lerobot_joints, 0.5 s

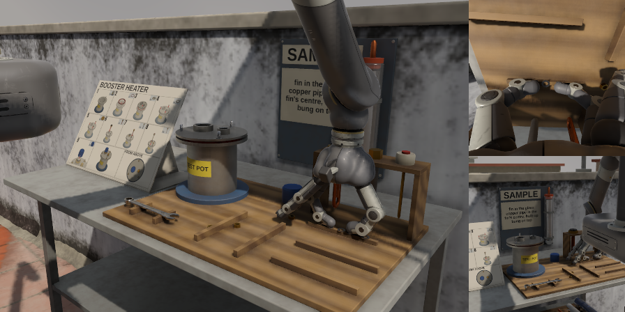R joints 20 65 10 80 -26 42 -111, 667 -146 25, 0 0 -100, -12 99 0, 25, tips 0 -25 158, 30 123 159, 0 23 160, -30 125 157. Torso joints 906. Base. Camera -30 -565 385, 67 70 -26, 72 -69 0
{"j1.pos": 20.0, "j2.pos": 65.2, "j3.pos": 9.7, "j4.pos": 80.4, "j5.pos": -26.0, "j6.pos": 41.5, "j7.pos": -111.0, "grip.pos": 16, "thumb_x.pos": 0.0, "thumb_y.pos": -25.0, "thumb_z.pos": 158.1, "index_x.pos": 30.3, "index_y.pos": 122.6, "index_z.pos": 159.0, "middle_x.pos": 0.0, "middle_y.pos": 23.4, "middle_z.pos": 160.5, "ring_x.pos": -30.3, "ring_y.pos": 124.7, "ring_z.pos": 156.8, "t1.pos": 905.8, "forward.pos": 0.0, "left.pos": 0.0, "turn_left.pos": 0.0}

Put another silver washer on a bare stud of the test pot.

{"j1.pos": 20.0, "j2.pos": 65.4, "j3.pos": 9.7, "j4.pos": 80.3, "j5.pos": -26.0, "j6.pos": 41.2, "j7.pos": -110.9, "grip.pos": 10, "thumb_x.pos": 0.0, "thumb_y.pos": -21.0, "thumb_z.pos": 158.0, "index_x.pos": 30.3, "index_y.pos": 124.4, "index_z.pos": 157.2, "middle_x.pos": 0.0, "middle_y.pos": 18.6, "middle_z.pos": 160.0, "ring_x.pos": -30.3, "ring_y.pos": 124.2, "ring_z.pos": 157.4, "t1.pos": 905.8, "forward.pos": 0.1, "left.pos": 0.0, "turn_left.pos": 0.0}
